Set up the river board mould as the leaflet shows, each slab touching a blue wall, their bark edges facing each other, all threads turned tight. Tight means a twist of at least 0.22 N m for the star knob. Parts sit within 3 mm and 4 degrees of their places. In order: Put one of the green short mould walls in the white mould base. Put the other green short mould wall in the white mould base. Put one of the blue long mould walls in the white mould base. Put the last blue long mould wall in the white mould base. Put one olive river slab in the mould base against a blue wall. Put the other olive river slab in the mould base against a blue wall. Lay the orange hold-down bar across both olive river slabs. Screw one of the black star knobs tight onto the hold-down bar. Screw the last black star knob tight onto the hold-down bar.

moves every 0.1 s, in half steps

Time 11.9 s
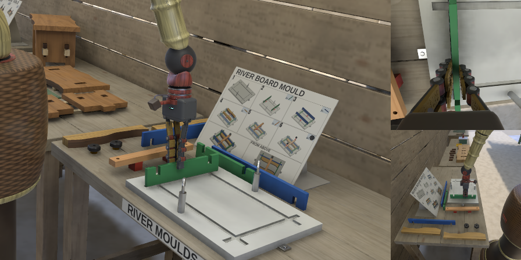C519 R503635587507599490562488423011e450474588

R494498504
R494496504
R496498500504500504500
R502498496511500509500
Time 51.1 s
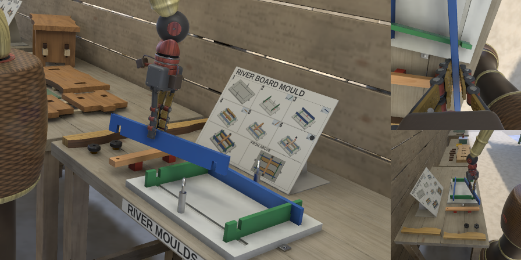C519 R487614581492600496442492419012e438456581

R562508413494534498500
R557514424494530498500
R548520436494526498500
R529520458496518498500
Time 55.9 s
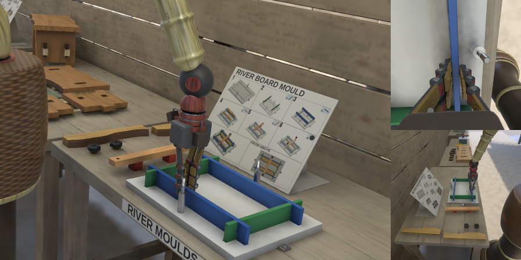C519 R508639552500600501422500437015e456480562

hold
hold
hold
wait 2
R496484500
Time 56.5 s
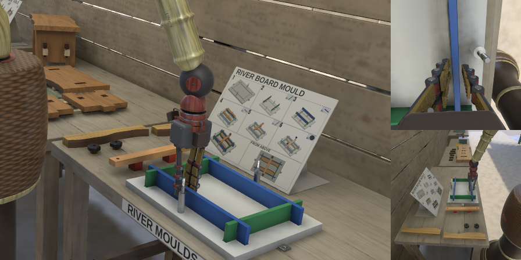C519 R509639552500600500422500437023e456480562

R496468502
R493444509500496498500
R481432517500492500500
R467436536500484500500
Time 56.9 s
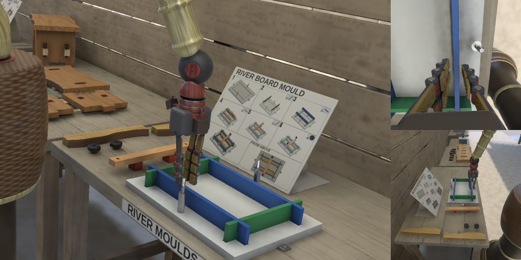C519 R507629554501600500424501435023e451472564

R452454556500476500540
R441478570500468502540
R435494579500464502540
R432504581500462500540
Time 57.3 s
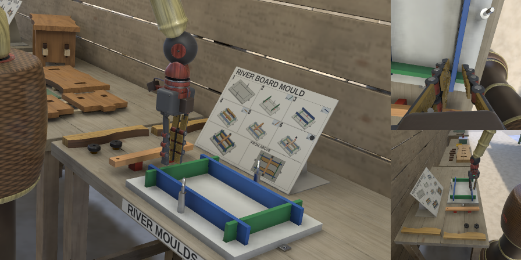C519 R496624568500600500440500420024e445464573

R432504581500462500540
R430504581500462502540
R430504581500462502500
R430506581502462500500
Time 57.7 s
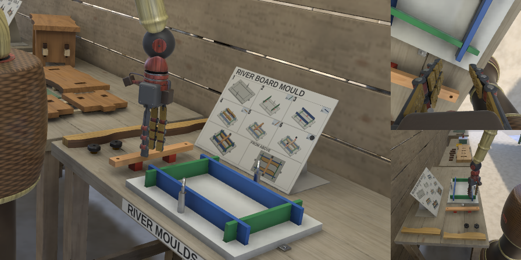C519 R484625584500600499461499408051e440461584

R432506581502462500500
R432504581502464502500
R432504581502464502500
R432504581502462500500
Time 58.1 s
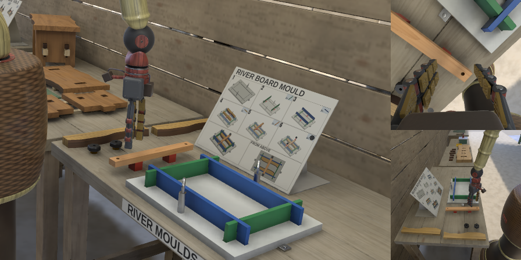C519 R468627604501600499491499400070e434459595

R432506581502462500500
R432504581502462500500
R432504581500462502500
R432506581500462502500
